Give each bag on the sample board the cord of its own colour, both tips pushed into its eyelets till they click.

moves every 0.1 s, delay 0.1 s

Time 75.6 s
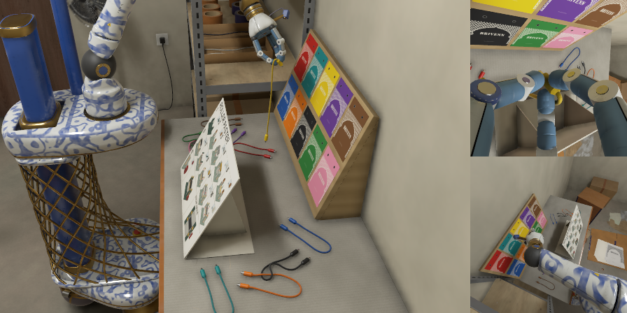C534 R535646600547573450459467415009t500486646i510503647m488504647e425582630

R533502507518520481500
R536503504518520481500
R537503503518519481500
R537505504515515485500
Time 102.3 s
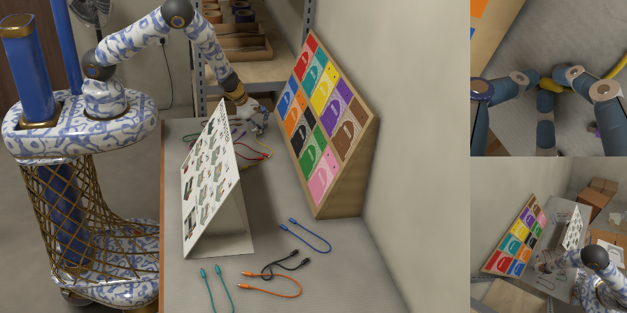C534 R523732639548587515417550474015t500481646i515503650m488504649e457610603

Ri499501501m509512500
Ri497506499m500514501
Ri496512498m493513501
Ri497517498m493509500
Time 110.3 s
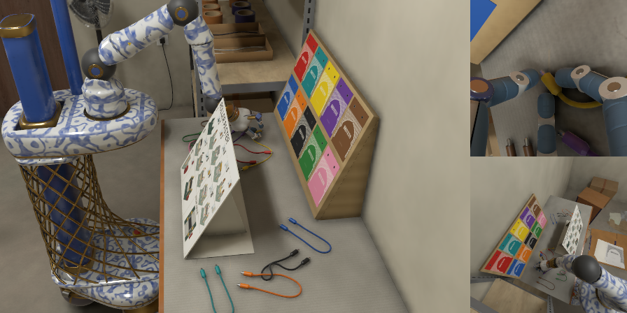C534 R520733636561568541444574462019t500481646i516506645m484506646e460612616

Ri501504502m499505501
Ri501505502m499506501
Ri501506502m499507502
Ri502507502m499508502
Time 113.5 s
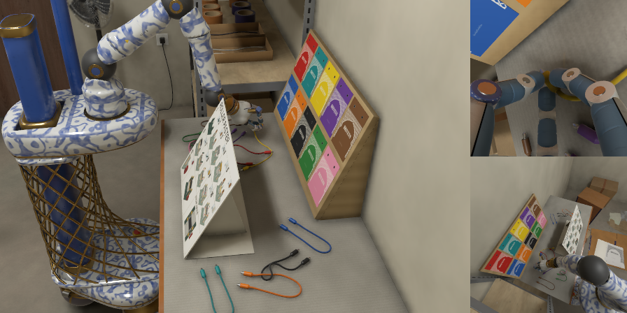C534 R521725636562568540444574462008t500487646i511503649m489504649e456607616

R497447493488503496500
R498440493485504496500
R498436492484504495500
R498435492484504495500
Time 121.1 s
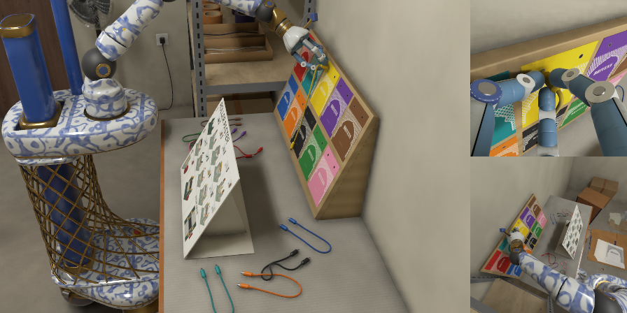C534 R569652608570552451437512423008t500487646i511503649m489504649e446601640

R503501500
R503501501
hold
R503500500
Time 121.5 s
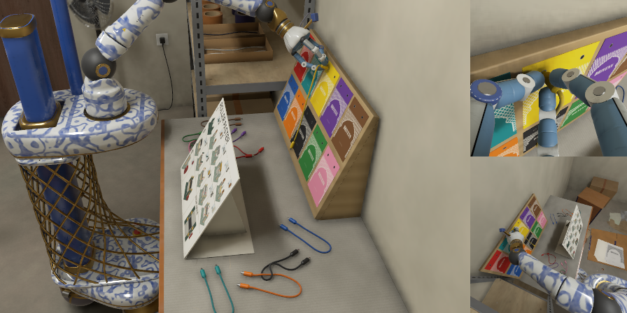C534 R569653608570552451437512423008t500487646i511503649m489504649e447601640

hold
R502500499
hold
R502501500
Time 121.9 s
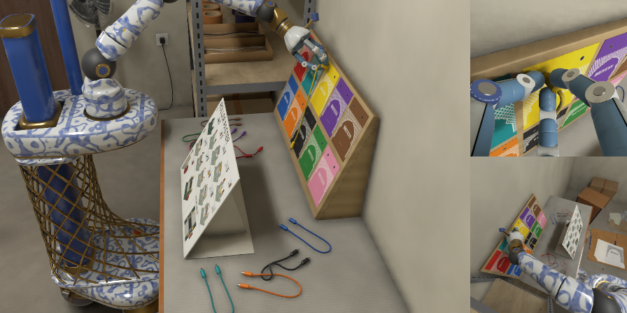C534 R570652608570552451437512423008t500487646i511503649m489505649e447601640

hold
hold
hold
hold
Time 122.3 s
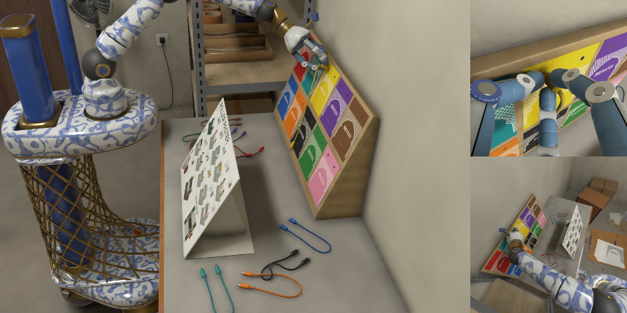C534 R570652608570552451437512423008t500487646i511503649m490505649e447601640

hold
hold
hold
Ri492499497m508498497
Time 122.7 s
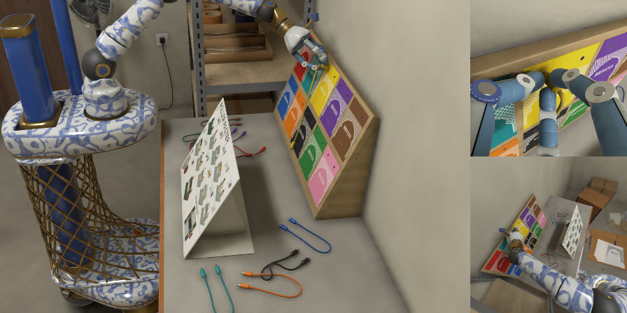C534 R570652608570552451437512423008t500487646i511503649m490505649e447601640

Ri498500499m502499499
Rt500499500i501500500m499500500
Rt500498500i501501500m499500500
R501501499t500497500i501501500m499501500
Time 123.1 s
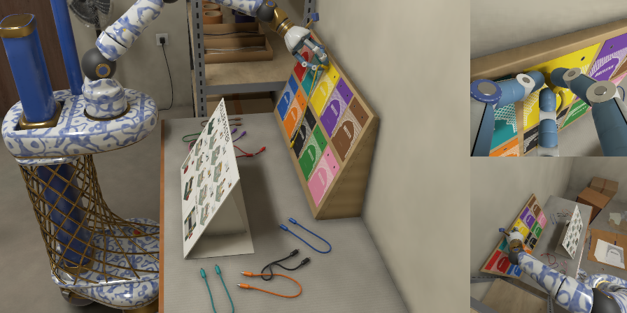C534 R570653608570552451437512423011t500486646i512504649m488505649e447602640

Rt500497500i502502500m498502500
Rt500494500i506504499m493505499
Rt500496500i505504498m495504498
Rt500499500i502503498m497502498
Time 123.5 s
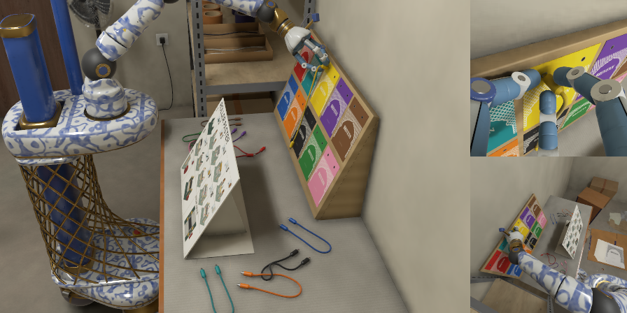C534 R570653608570552451437512423019t500481646i516506648m484508649e447602640

Ri500502499m500500499
R499500500501498499500m501500499
R498500497504491496500
R496500494507483492500t500501500
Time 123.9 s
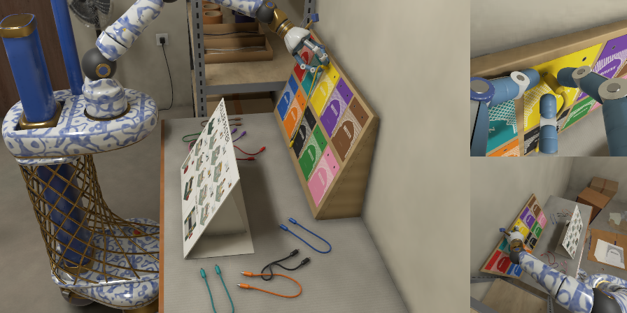C534 R570653608572551454440514421021t500481646i516509647m484509647e447601639

R496502492509478490500i499500500
R497503493510477490500
R498503494510478491500e499492476
R498502495508481492500e502495474
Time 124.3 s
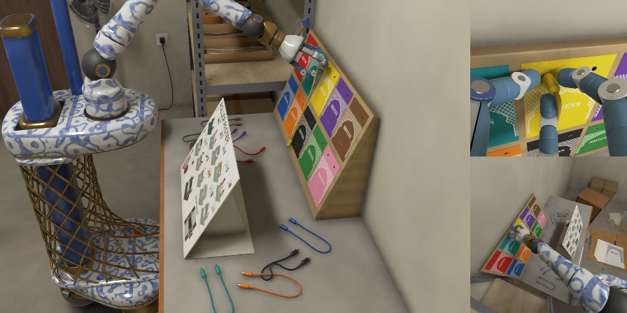C534 R569654606589544486470532410020t500482646i516509647m484509646e441594635

R498501496505489495500
hold
hold
hold
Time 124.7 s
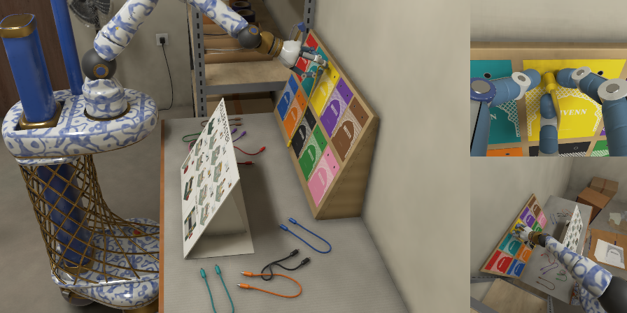C534 R569654605592539501484539409020t500482646i515509647m484509646e442593628

hold
hold
hold
hold
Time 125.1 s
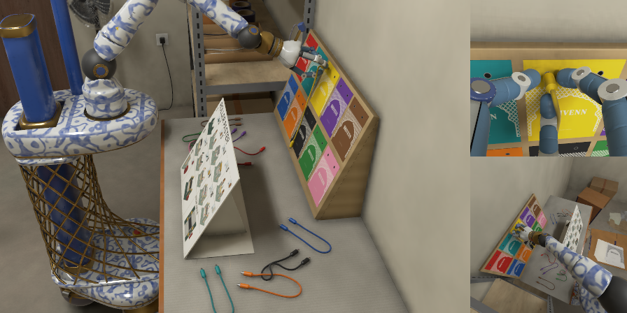C534 R569654605592539501484539409020t500482646i515509647m484509646e442593628

hold
hold
hold
hold
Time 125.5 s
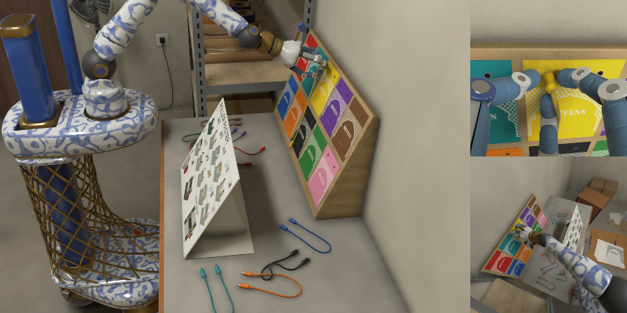C534 R569654605592539501484539409020t500482646i515509647m484509646e442593628

hold
hold
Rt500503500i496498499m503498500
Rt500504500i495497499m504498500
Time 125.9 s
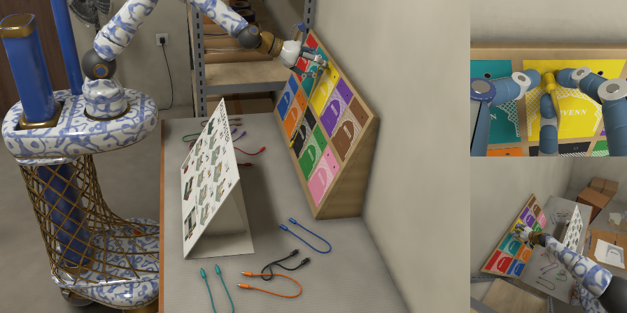C534 R569654605592539501484539409020t500482646i515509647m484509646e442593628

Rt500504500i495497500m504498500
Rt500504500i496498500m504498500
Rt500501499i499499499m502499499
Rt500505498i493496496m507496496
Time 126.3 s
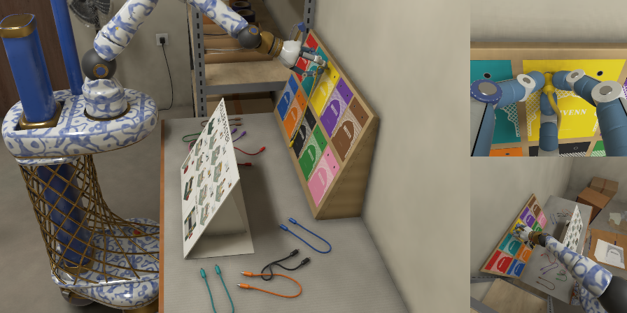C534 R569654605592539501484539409010t500487647i511506647m488507647e442593628

Rt500510496i488493493m513493493
Rt500512494i485491491m515491491
hold
hold
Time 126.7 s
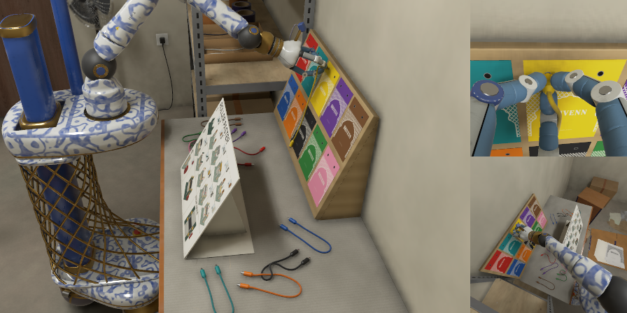C534 R569654605592539501485539409007t500489646i510505646m489506646e442593628

R500500500
R502500500
R503501500
R504502501t500511494i484491490m516491490
